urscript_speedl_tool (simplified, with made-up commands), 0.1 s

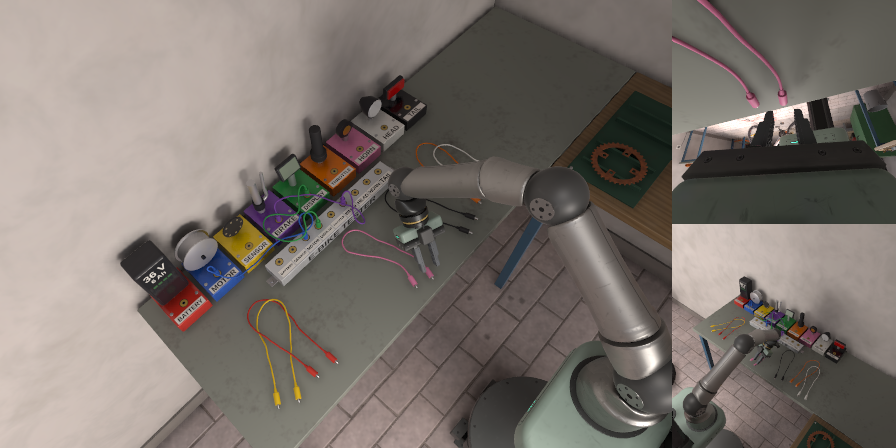R 157 1070 499, 27 79 -56, 90 1 45, 28. Camera 1117, -6 86 50, 100 7 0

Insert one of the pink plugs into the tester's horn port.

speedl(in_tool([0.040, 0.000, 0.051, -0.04, 0.03, -0.02]), a=5)
rq_move(189)
